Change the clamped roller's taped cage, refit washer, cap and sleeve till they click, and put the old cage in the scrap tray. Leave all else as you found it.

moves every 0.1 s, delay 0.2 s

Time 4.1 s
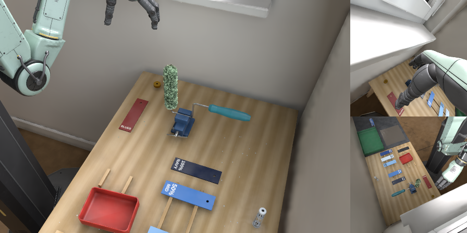C550 R466641461500600500600500505115t519487648i527625649m505626650r484626645e400647409

hold
B496500500
B486500500
B472500500
B461500500
B453500500
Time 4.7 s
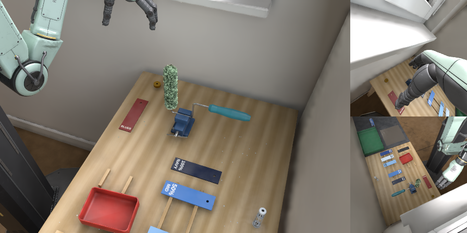C550 R461641461499600500600501505115t519487648i527625649m505626650r484626645e394647409

B450500500
B451500501
B457500501
B466500500
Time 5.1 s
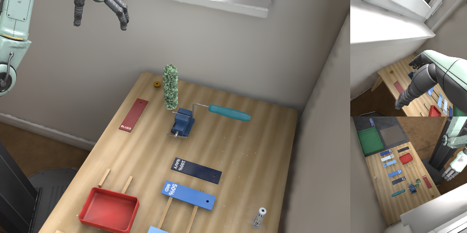C550 R438640459500600500600500506115t519487648i527625649m505626650r484626645e373647407

B478500500
hold
hold
hold
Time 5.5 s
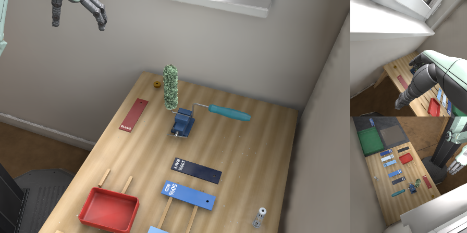C550 R427640459501600500600499506115t519487648i527625649m505626650r484626645e362647407

hold
hold
hold
hold
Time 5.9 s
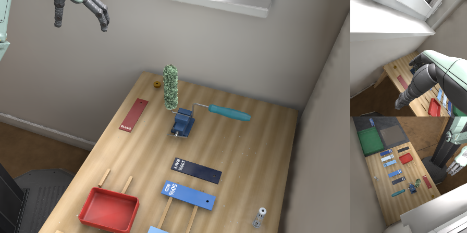C550 R429641459500600500600500506115t519487648i527625649m505626650r484626645e363647407

Ri501500500m501500500r500488501
Ri502500500m502500500r500451492
Ri503500500m502500500r502430465
Rm502500500r503440438
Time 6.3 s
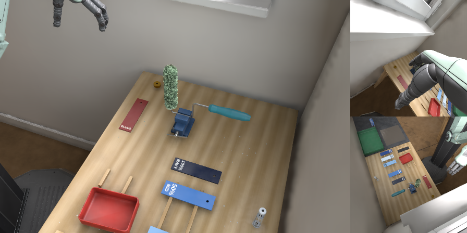C550 R429641459500600500600500506115t519487648i528625649m506626650r484607646e363647407

Rr504472445
hold
Rr500500491
Ri500499500
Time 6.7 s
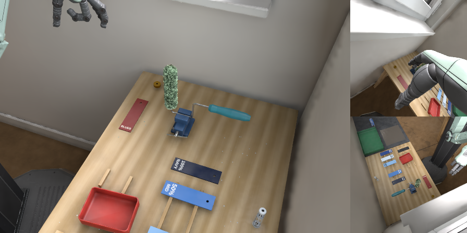C550 R428641459500600500600500506115t519487647i530625649m508626650r487548582e363647407

R501500499501501500500t500504501i500494501m500496500
R503500497502502500500t500507501i500491501m500493500
R507501494503505500500t500510501i500489500m500490500
R511502490505509500500t500510500i500489500m500489500
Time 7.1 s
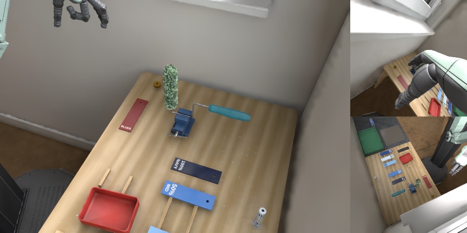C550 R429641458500600501600500504110t520491648i530619650m508622650r487548580e363647407

R515503487507512499500t500510500i500490500m500489500
R518504485509513499500t500510500i500490500m500489500
R519504483510514499500t500511500i500489500m500489500
R519504483510515498500t500511500i500489500m500489500
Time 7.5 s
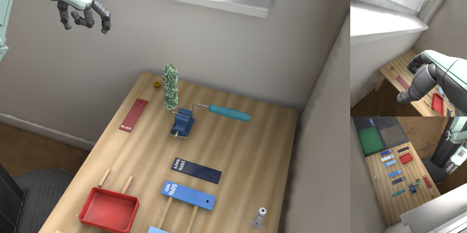C550 R435642454501599512599500488084t520504649i530605650m508608650r487548580e361647404

R519504484509515497500t500511500i500496500m500489500
R518504484509515496500t500503500i500496500m500495500
R518504484509515496500t500503500m500496500
R518504484508515495500t500503500
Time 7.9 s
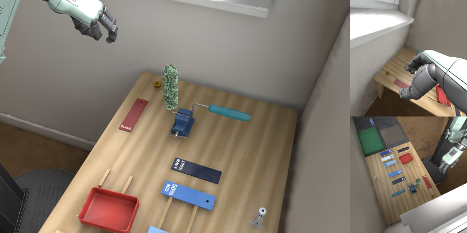C550 R444644447509596526594500466061t520516649i530596650m508595650r487548580e358647401

R518504484508515495500t500505500i500498500m500497500r500500499
R518504484508515495500t501516498i500492499m500492498r500500497
R518504485507515494500t499500500i500499500m501500500r500501500
R518504485507515493500t499497500i501502500m500502500r500500501
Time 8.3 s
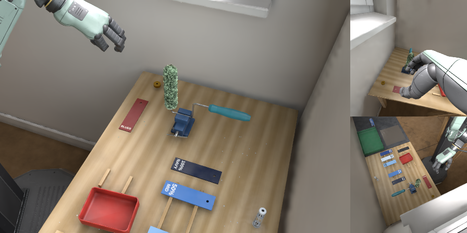C550 R453645440522591534584501445051t520522649i530592650m508591649r487548579e354647398

R518504485507515493500
R517504485507515493500t500497500i500502500
R518505485506516492500
R518505486506515492500
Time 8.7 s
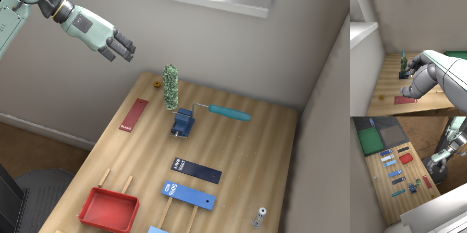C550 R462647434539584537569500428055t519519649i531593650m508593650r487548580e352647397

R518505487506515492500
R519505488505515492500
R520506488504515491500
R521506488504515491500
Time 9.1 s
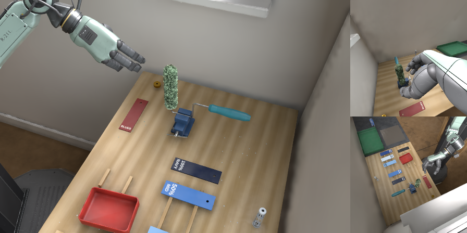C550 R471649427557575534551500414056t519519649i530594650m508593650r487548580e352647397

R519506490503514492500
R517505492502512493500
R513504494502509494500
R508503496501506496500
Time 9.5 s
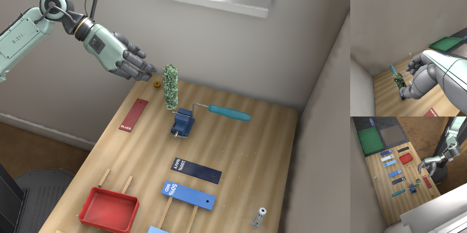C550 R480651422571566524532500405056t519519649i530594650m508593650r487548580e355647399

R504501498501504498500
hold
hold
R501501500
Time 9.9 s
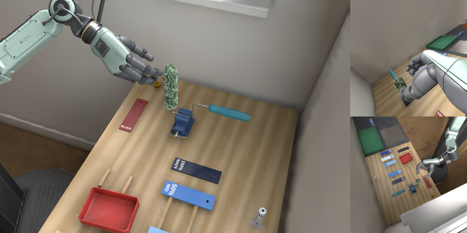C550 R482651421575562520526500403056t519519649i530594650m508593650r487548580e357647400

R503502500
R506505501
R512509503
R517513504
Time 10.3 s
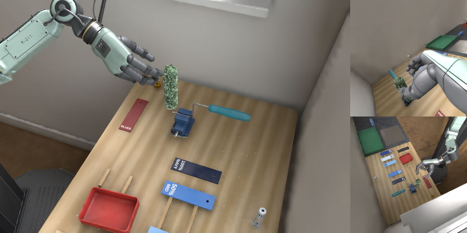C550 R484652421575563520526500403056t519519649i530594650m508593650r487548580e358647401

R518515503
R518514503
R513510503
R508505502
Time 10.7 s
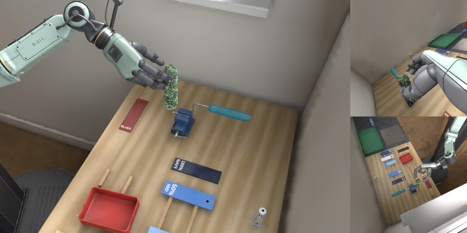C550 R492659423575563520526500403056t519519649i530594650m508593650r487548580e363647403

R503503501
hold
hold
hold
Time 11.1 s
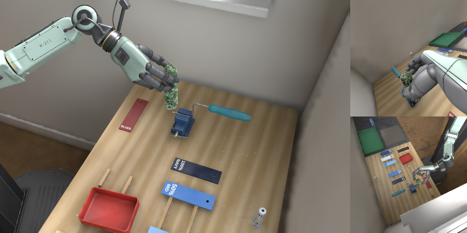C550 R494660424575563520526500403056t519519649i530594650m508593650r487548580e365647404

Rt500504500i500497500m500497500
Rt500505500i500495500m500495500
Rt500505500
Rt500504500i500495500m500496500
Rt500504500i500495500m500496500
Ri500495500m500496500
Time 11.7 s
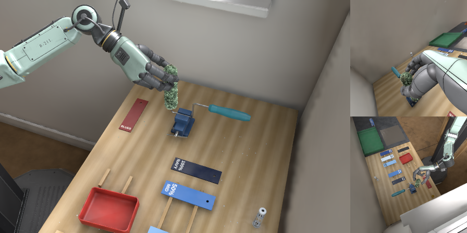C550 R494660424575563520526500403047t519523649i530589650m508589650r487548580e365647404

Rt500504500i500495500m500496500
Rt500504500i500495500m500496500
Rt500504500i500495500m500496500
Rt500501500i500495500m500496500
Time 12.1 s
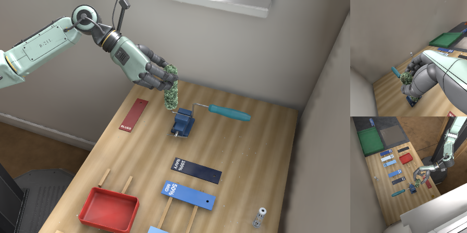C550 R494660424575563520526500403037t520527649i530583650m508584650r487548580e365647404

Rt500499500i500500499m500496500
Rt501511498i499495499m500496499r500500499
Rt503533490i498485495m500487495r500500497
Rt506550478i497475491m499479489r500500496
R500498500t507553474i497472489m499475488r500500496
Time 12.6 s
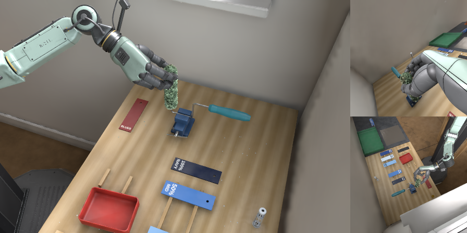C550 R494660423575563520526500403031t520530649i530580650m508580650r487548579e365647404

R500494499t507553474i497471489m499474488r500500496
R500490499i496471489r500500497
R500485499r500500497
R498487499r500501497
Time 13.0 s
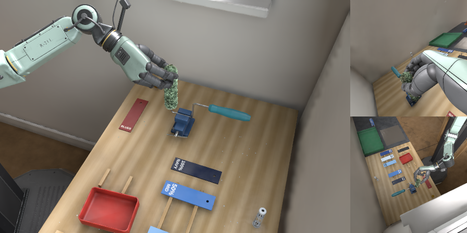C550 R494659424575563521526501403029t521532648i533579650m510580649r487548574e365647404

R500491500
R501494500r500501497
hold
Rr500501498
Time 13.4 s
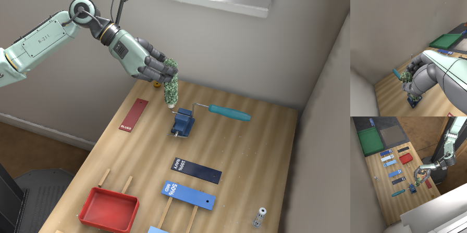C550 R494654423575563520526501403029t521532648i531579650m510580649r487549570e366647405

hold
Rr499502499
R500497500t505547479i496475491m497477490r499502499
R500492500t504541484i497478493m497480492r500501498
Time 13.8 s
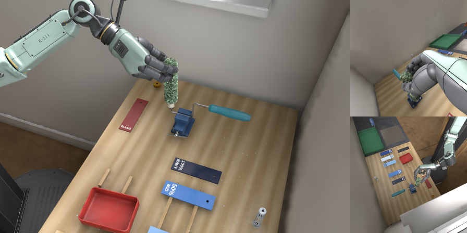C550 R494654423575563520526501403029t521532648i531579650m510580649r487551568e366647405

R500484500t503534488i498482495m497484494
R500474500t502531489i498483495m498485494
R500467500t502528491i498484495m499486495
R500464500t502527492i498485496m500487495r500500501
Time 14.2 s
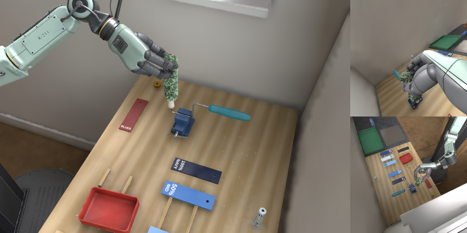C550 R494647423575563520526500403029t520531648i531580650m507580649r487552567e368646406

R503466497499499500500t502525493m500488496
R509471492i498486496
R516487483500498501500t502525493i498487496m500489496
R524509473500497501500t502525493
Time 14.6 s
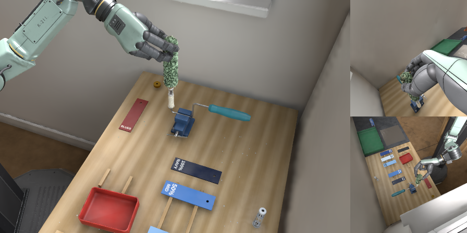C550 R495633422575563521527500404030t520530649i531579650m508580649r487552567e375645408

R528525468499496501500t502524493
R528531467499496501500
R527532468500497500500
R527532469500497500500
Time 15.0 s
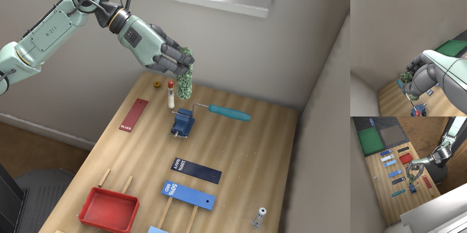C550 R507641409572565525533500405030t520530649i531579650m508580649r487552567e378645405

R526530471499497501500
R524526473i498489497m499490497
R518520479500499500500
R511512487500499500500
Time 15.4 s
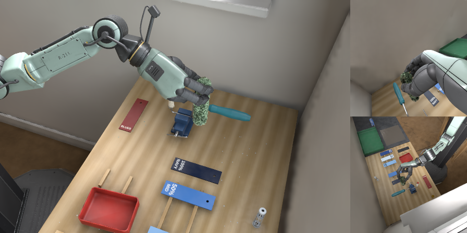C550 R518653397570566527537500407030t520530649i531579650m508580649r487552567e382644402

R505506493i498488497m499490496
R502503498
Rt501523494m500490496
R500500500
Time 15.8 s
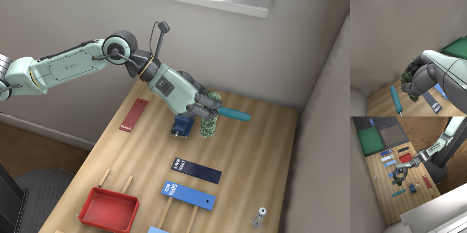C550 R521657393570566528538500407030t520530648i531579650m507580650r487552567e384644402

hold
R500502500
R500508500e500508500
R499516500e500517500
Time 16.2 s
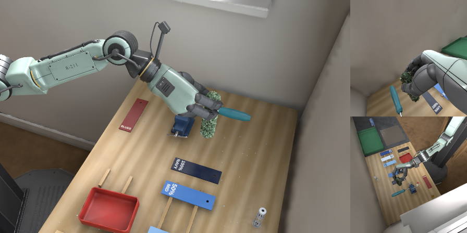C550 R522657393570566528537500407030t520530649i531579650m508580650r487552567e384644402

R500522500e499522500
R500526500e499522500
R500525500e499521500
R500521500e499520500
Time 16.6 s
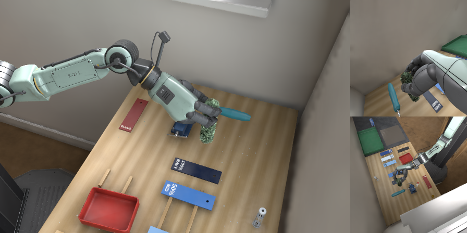C550 R522666393570566528537500407030t520530649i531579650m508580650r487552567e384652402

R500518500e500520500
R500520500e500521500
R500519500e500521500
R500513500e501520500
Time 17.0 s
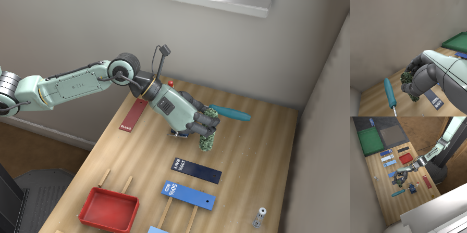C550 R521676393570566528537500407030t520530649i531579650m508580650r487552567e384661402

R500505500
hold
hold
hold
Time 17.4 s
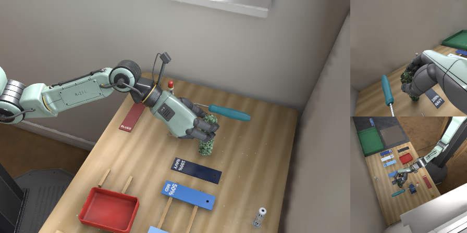C550 R522679393570566528537500407030t520530649i531579650m508580650r487552567e384666402

hold
R500505500
R499508500
R499508500
R500507500
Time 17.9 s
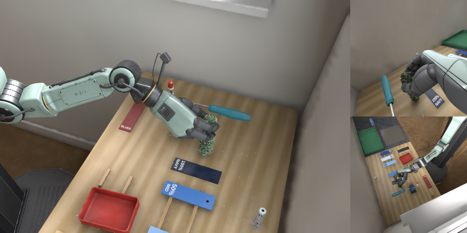C550 R522680393570566528537500407030t520530649i531579650m508580650r487552567e384666402

hold
hold
hold
Rt501512497i499494498m500495498
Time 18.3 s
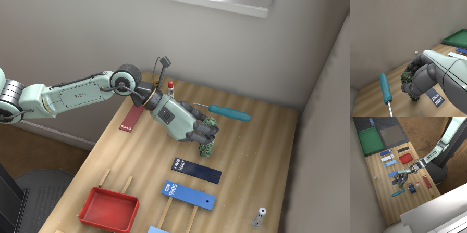C550 R521683393570566528537500407030t520530649i531579650m508580650r487552567e383666402

Rt500499500i500499500m500499500
Ri500501500m500501500
hold
Rt500501500i500501500m500501500
Rt500499500i500501500m500501500
Rt500496500i500505500m500505500r500500501
Rt500492500i500510500m500510500r500498505
Rt500490500i500512500m500511500r500497508
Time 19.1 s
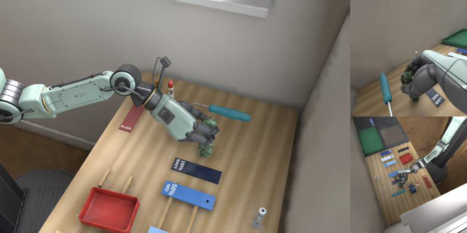C550 R521683393570566528537500407037t520527649i531582650m508583650r487552568e383666402

Rt500494500r500497508
Rr500499506
Rr500500504
hold
